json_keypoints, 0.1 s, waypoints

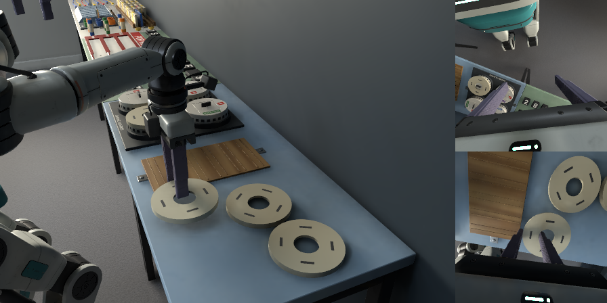R 206 -512 34, 0 0 -100, -48 -88 0, 45. L 327 89 285, 0 0 -100, 0 100 0, 128. Base. Camera -248 -979 483, 69 52 -51, 59 -81 -2
{"right": {"points": [205.8, -512.3, 153.7, 221.8, -483.9, 33.7, 190.7, -540.5, 33.6]}, "left": {"points": [327.3, 89.3, 404.8, 327.2, 163.2, 284.8, 327.3, 15.2, 284.9]}, "base": [0.0, 0.0, 0.000]}

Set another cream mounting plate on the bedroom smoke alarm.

{"right": {"points": [241.6, -448.4, 172.6, 249.9, -419.5, 52.6, 233.9, -477.3, 52.6]}, "left": {"points": [327.5, 88.7, 404.8, 327.4, 162.7, 284.8, 327.5, 14.7, 284.9]}, "base": [-0.1, -0.1, 0.000]}
